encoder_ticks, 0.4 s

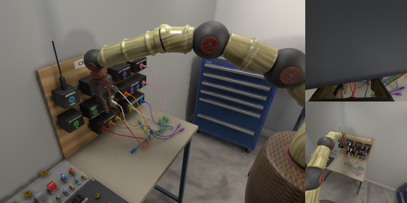R joints -23 56 7 46 -20 65 23, 843 256 228, 22 -24 -94, 10 -96 27, 23. Torso joints 328. Camera 158 736 743, 55 -66 -52, -77 -64 1
1783,2688,2128,2576,1818,2783,2314,23,328

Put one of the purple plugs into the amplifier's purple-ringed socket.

1776,2671,2129,2588,1818,2790,2320,23,328
